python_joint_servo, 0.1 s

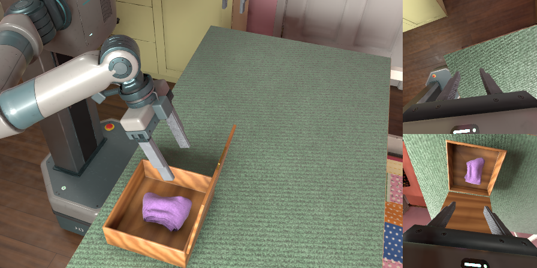R joints 100 72 -76 103 -92 93 -151, 605 -488 252, 37 1 -93, -3 100 0, 87. L joints 95 68 -83 124 98 -98 -40, 473 361 143, 0 0 -100, 99 -12 0, 60. Torso joints 613. Base. Camera 868 -1028 945, -25 65 -72, 94 35 0
right.servo_j([1.747, 1.255, -1.333, 1.806, -1.612, 1.618, -2.630])
right.gripper.move(0.087)
left.servo_j([1.656, 1.179, -1.445, 2.169, 1.706, -1.717, -0.690])
left.gripper.move(0.060)
torso.move(0.613)
base.move(0.000, 0.000, 0.000)

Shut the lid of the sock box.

right.servo_j([1.796, 1.195, -1.276, 1.724, -1.668, 1.585, -2.661])
right.gripper.move(0.083)
left.servo_j([1.655, 1.180, -1.446, 2.170, 1.706, -1.716, -0.690])
